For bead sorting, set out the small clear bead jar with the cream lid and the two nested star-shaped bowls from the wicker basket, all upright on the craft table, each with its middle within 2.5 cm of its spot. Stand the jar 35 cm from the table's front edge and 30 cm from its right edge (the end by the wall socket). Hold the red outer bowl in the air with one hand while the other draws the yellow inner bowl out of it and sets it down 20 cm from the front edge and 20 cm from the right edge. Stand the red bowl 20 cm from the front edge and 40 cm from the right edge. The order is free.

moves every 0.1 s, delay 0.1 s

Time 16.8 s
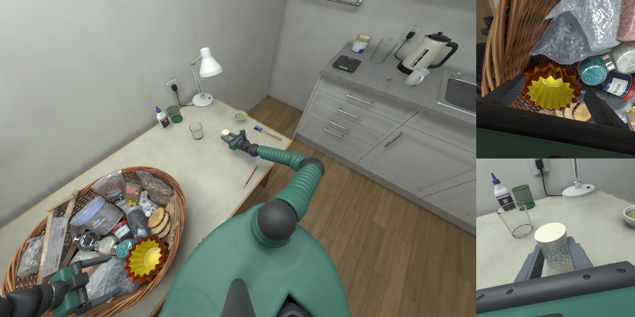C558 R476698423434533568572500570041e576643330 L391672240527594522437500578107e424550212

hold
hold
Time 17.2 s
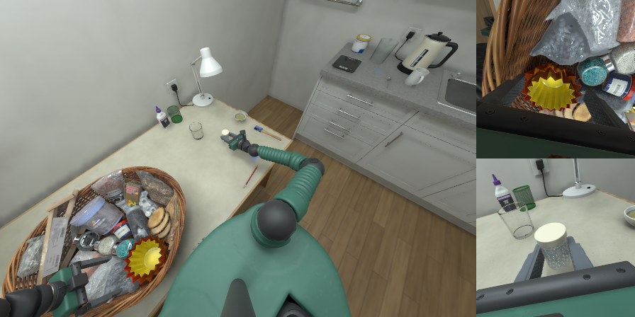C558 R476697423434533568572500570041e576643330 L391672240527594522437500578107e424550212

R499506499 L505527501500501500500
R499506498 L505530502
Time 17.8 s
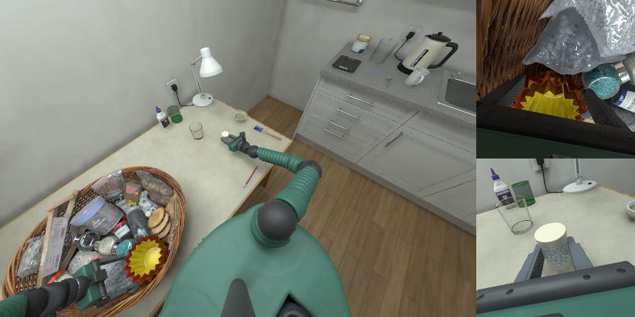C558 R476702423434534567571500570041e574647329 L394688242527594522437500578107e414557215

R500505498 L504512502
R500504498 L504508502
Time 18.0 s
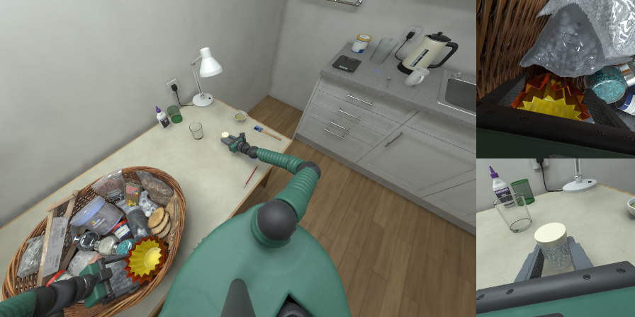C558 R476704423434534567571500570041e574649329 L394692242527594522437500578107e412559216

R500502499 L504504501
hold
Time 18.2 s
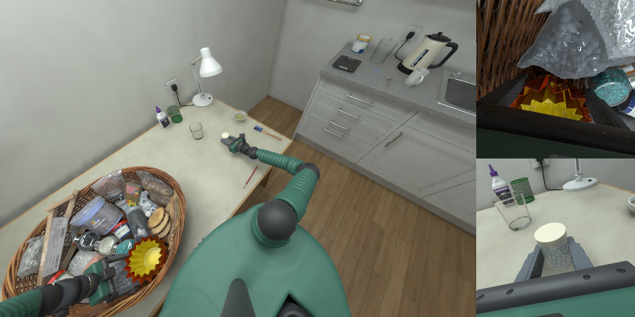C558 R476705422434533567571500570041e574651328 L395694243526594522437500578107e411560216

hold
hold
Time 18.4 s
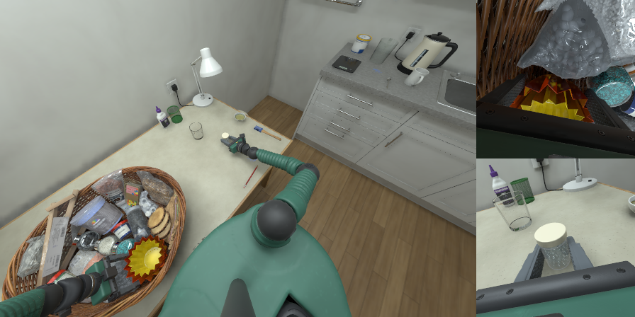C558 R475705423434533567571500570041e573651328 L396695243526594522437499578107e410560217

hold
hold
L499499500
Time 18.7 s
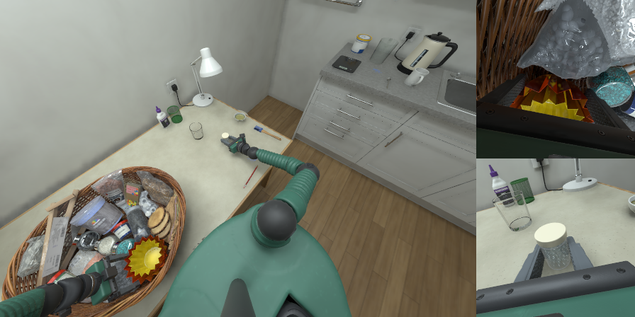C558 R476705423434533567571500570041e573651328 L396694243526594522437500578107e410560217

hold
hold
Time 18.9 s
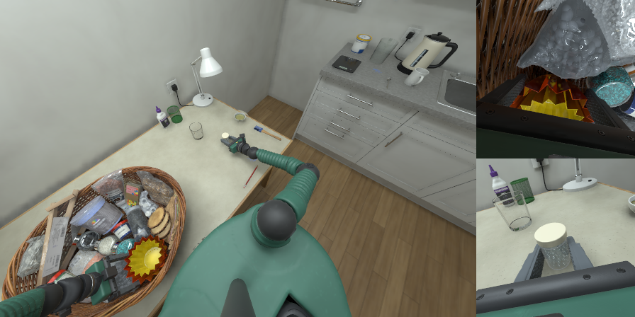C558 R475705423434533567571500570041e573651328 L396694244526594522437500578107e410560217

L500499500
hold
hold
R500498499
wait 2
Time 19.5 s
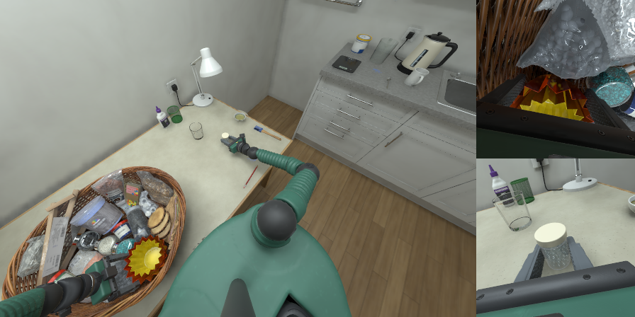C558 R476705423434533567571500570041e573651328 L396694244526594522437500578107e410560217

hold
R500499499500500500525 L500499499500500500495
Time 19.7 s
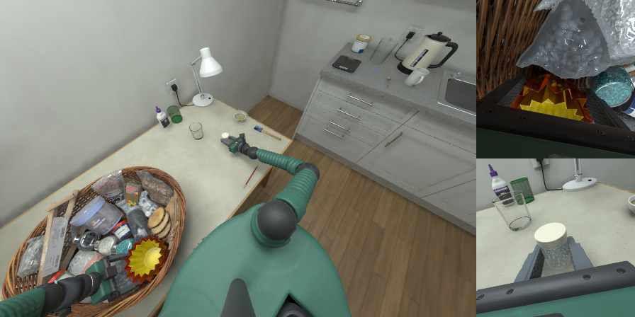C558 R476705423434534567571500570041e573650328 L396694243526594522437500578107e411560217

hold
L500499499500500500495
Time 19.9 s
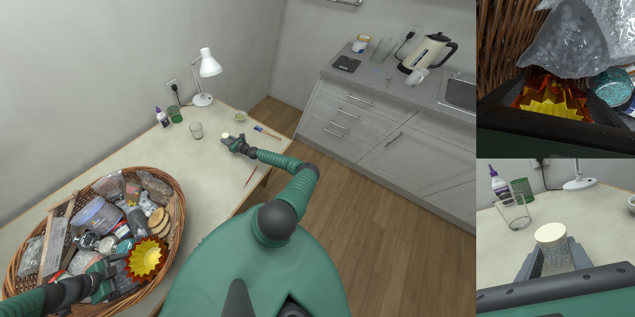C558 R476705423434534567571500570050e573650328 L396694243526594521437500578106e411560217

L500499499500500500495
hold
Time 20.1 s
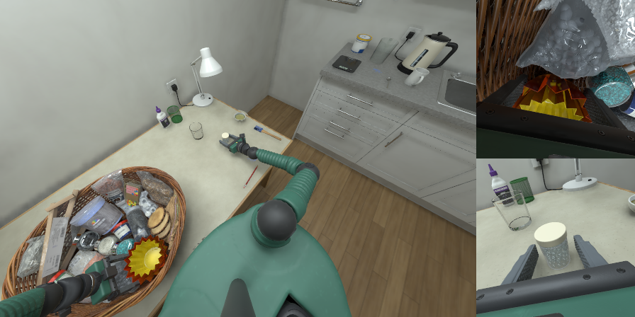C558 R476705423434534567571500570066e573651328 L396694243526594521437500578101e411560217

L500499499500500500495
hold
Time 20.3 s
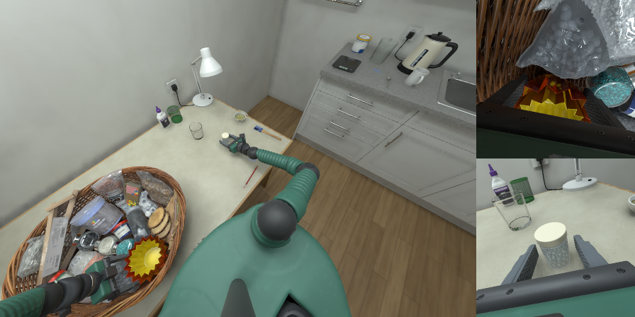C558 R476705423434534567571500570066e573650328 L396694243526594521437500578098e411560217

hold
R502496498 L500495499
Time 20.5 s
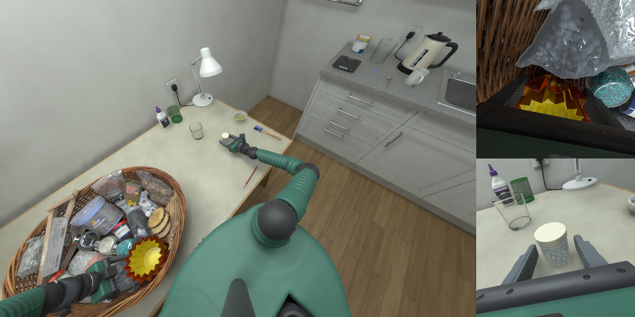C558 R476705423434534567571500570066e573650328 L395694243526594521437500578096e411560217

R505491495 L499485500500500500495
R509484491 L499473502
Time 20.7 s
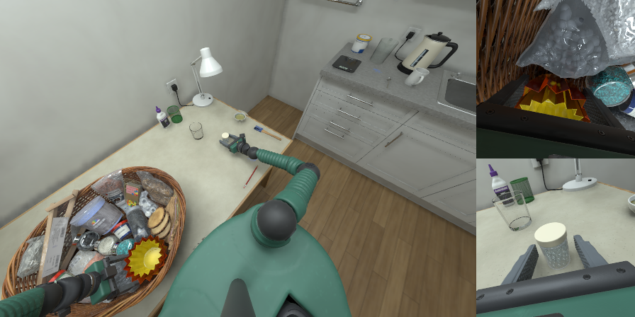C558 R476705422434534567571500570066e574650328 L396693243526594521437500578096e411560217

R513477486 L498461503
R517471483500498498500 L499453504
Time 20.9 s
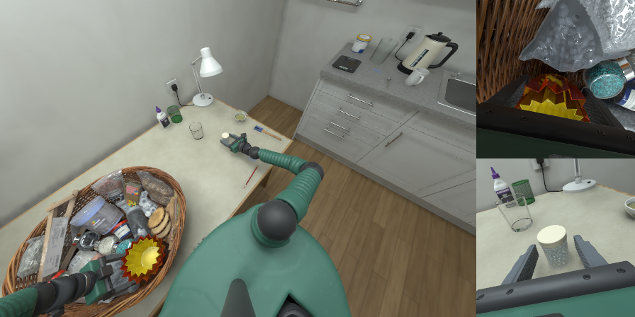C558 R478701420434534567571500570066e576648327 L395687244526594521437500578095e415557216

R518468483501495494500 L500448506501500500500
R518466485501493491500 L503446508501499500505
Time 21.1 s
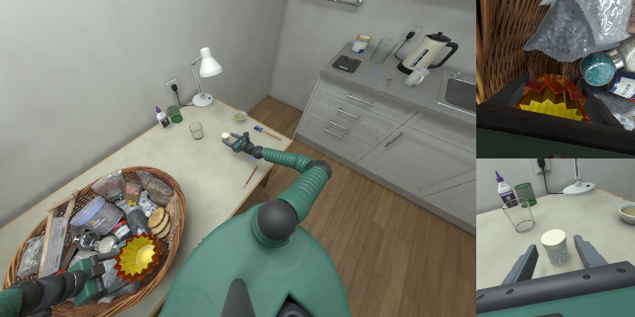C558 R482695417434535566570498571066e581641326 L395677245526594521437500578095e421552215

R517469487501492488500 L505444511501499500500
R515470488501490487500 L509445515501498500500
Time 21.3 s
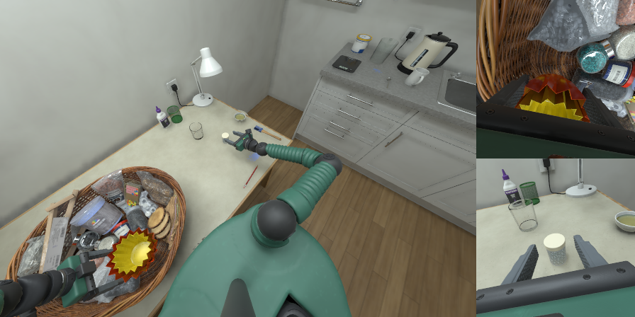C558 R486689414433539563566493575066e584630326 L395666247525594522436499577095e429548213

R514471490501490487500 L515451524501497501500
R515471491501490487500 L521460533501497502500
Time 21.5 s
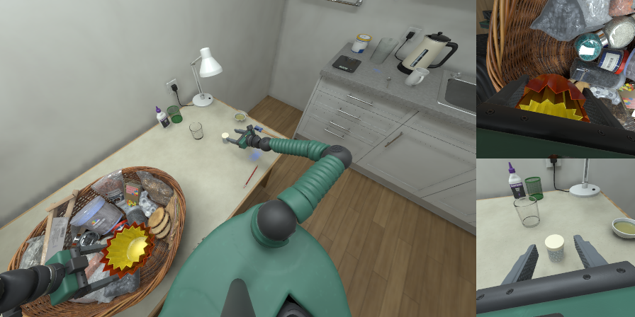C558 R489683412433545559560486579066e585617326 L397655251523595522435498576095e437544211

R515471491501490486500 L527472540502496503500
R515471490501490486500 L531483544502496503500
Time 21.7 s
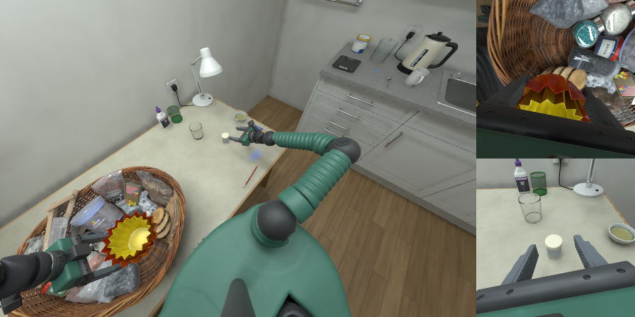C558 R492678410434551555553480583066e585605325 L402647259521595523433496575095e444542210

R515472490502490487500 L533492546503495502500
R515472490502490487500 L533497547503495502500
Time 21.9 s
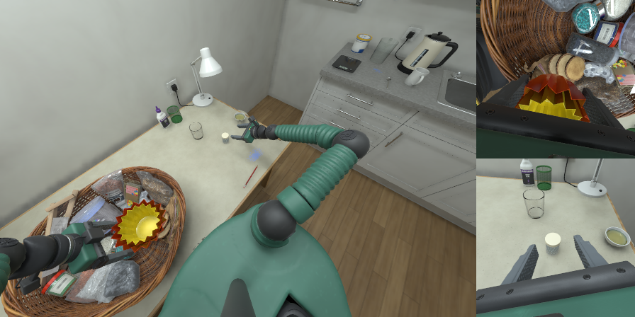C558 R495672408435557551545474586066e583594323 L409645269517595524431494572095e449541209

R515472490501490487500 L533498547503495503500
R515472490501490487500e491469486 L533498548503496503500
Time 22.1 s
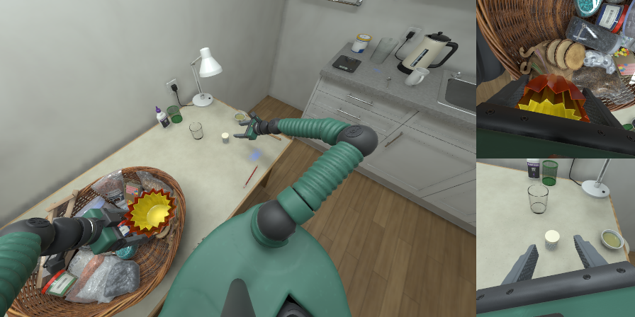C558 R498667406438562547536469588066e581586320 L415645279514595526428492569095e451541210

R515473490501490487500e491474487 L533498548503496503500
R514475490501490487500e491477488 L533499548503495503500
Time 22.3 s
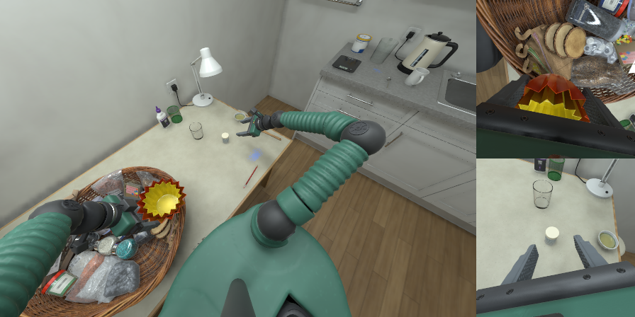C558 R501661404441568543526466590066e579579317 L422645289511595528427489567095e452541212

R512478490501489487500 L533499547503495503500
R510481489500489487503 L533500548503496503500
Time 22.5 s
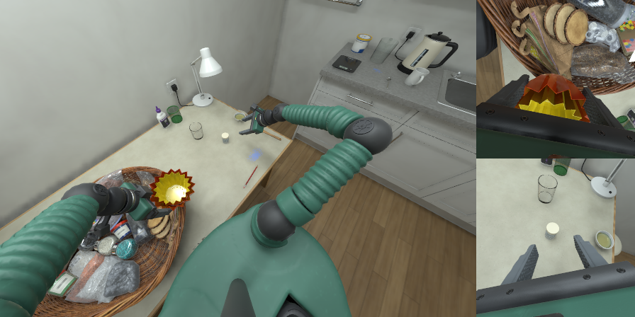C558 R504657403444573539516463591066e577574314 L429645299507595530424486564095e451541215

R508483489500489488500 L534503547503496503500
R506487490500490490500 L529505540502496502500
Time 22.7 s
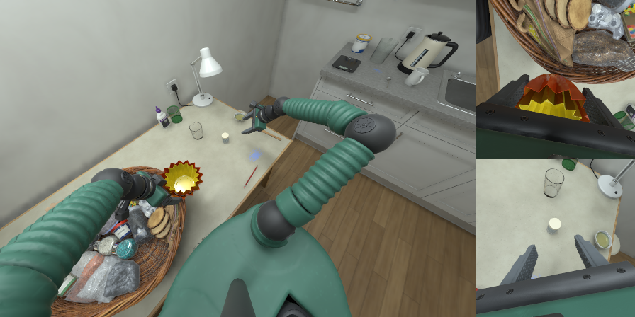C558 R506653401449578535505462592069e575570312 L436645309504595531423484561095e451542219

R503492493500494495500 L516503522
L505500506e493503504
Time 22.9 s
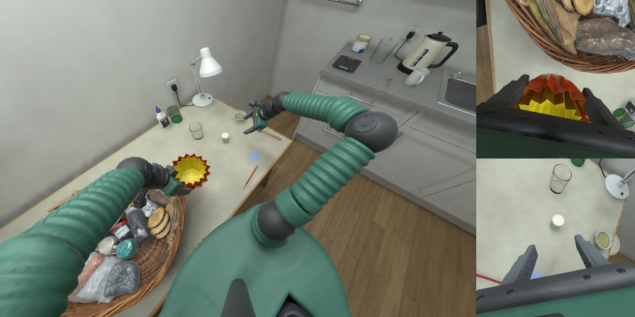C558 R507651399451581532497462592069e573567311 L441646316502595531421482559095e450544225

Le489501498
R499497497500499499503 L500500500501500500500
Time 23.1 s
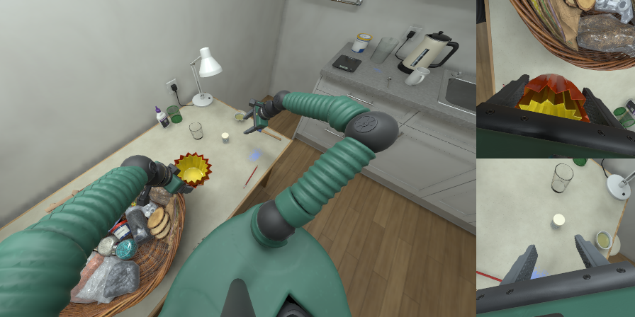C558 R507651398451581532496462592069e572566311 L442646317502595532421482559095e449545226

R500496494500495496500 L512507516502498501500e494507516
R501495491500491493500 L523513530502497502500
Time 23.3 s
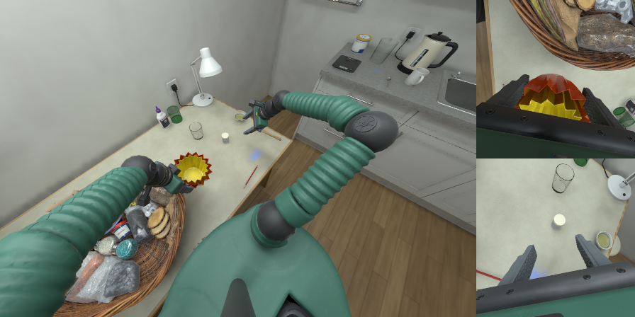C558 R507651398452582531494462592072e573566311 L442647318502595532421481559095e448545227

R501496492500493494500 L520510525
L509503510e496506510
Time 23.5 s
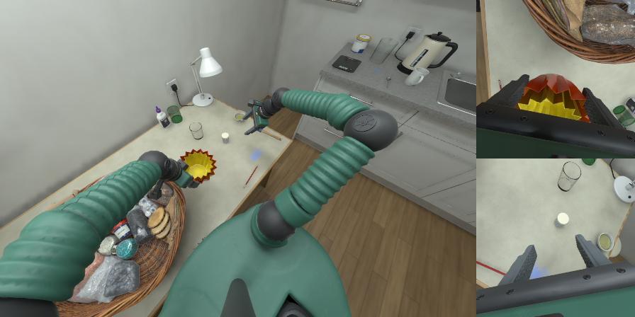C558 R508650396454585528486462592072e572565311 L448650325499594533420480557095e447547232

R500498497500499499503 L503500501e491503503
R498498492500495496500 L511509511502498501500e497509516
